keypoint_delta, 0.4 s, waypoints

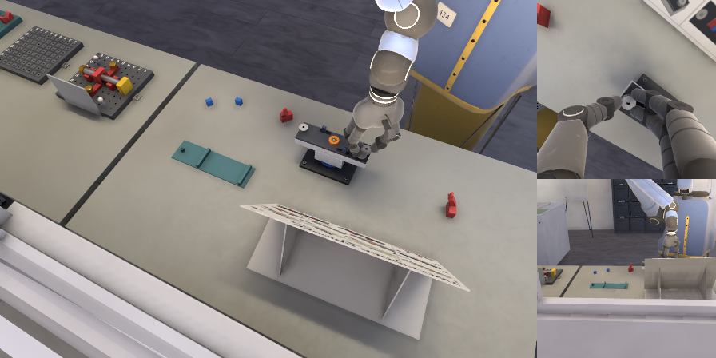R 206 776 561, -1 100 -1, -99 -1 -10, 13, tips 0 -18 177, 15 17 178, -15 17 178. Base. Camera 1746, -5 85 52, 100 6 0

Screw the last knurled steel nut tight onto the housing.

R499500498484500484517500516t500512495i500490496m500491497 B500500500
